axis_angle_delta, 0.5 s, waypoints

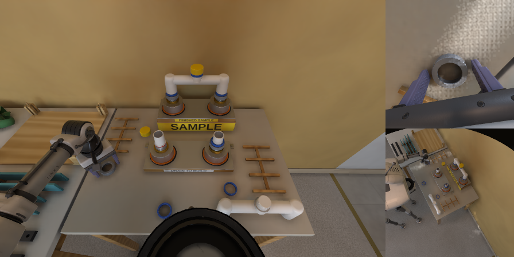R 528 389 816, -1 0 -100, -77 63 1, 74. Base. Camera 248 9 1419, 66 8 -75, 11 -99 0

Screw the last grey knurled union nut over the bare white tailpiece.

position: 0.1 -0.1 1.3; rotation: -0.03 0.01 1.00 0.5; gripper: 5.4
base: 0.0 0.0 0.0
